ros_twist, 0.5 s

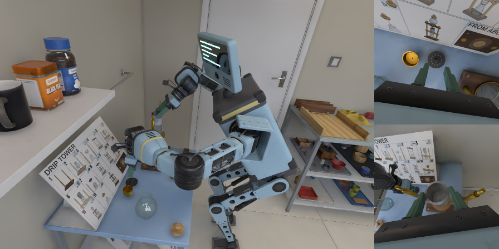R 503 94 293, 67 19 -72, 27 -96 0, 57. L 579 308 76, 12 0 -99, 1 -100 0, 37. Base. Camera 302 1025 754, 5 -88 -48, -99 -9 7

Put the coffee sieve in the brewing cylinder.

right_twist: {linear: {x: 0.000, y: 0.000, z: -0.017}, angular: {x: 0.00, y: 0.00, z: 0.00}}
right_gripper: {position: 0.041}
left_twist: {linear: {x: 0.000, y: 0.000, z: 0.000}, angular: {x: 0.00, y: 0.00, z: 0.00}}
left_gripper: {position: 0.037}
cmd_vel: {linear: {x: 0.000, y: 0.000}, angular: {z: 0.000}}
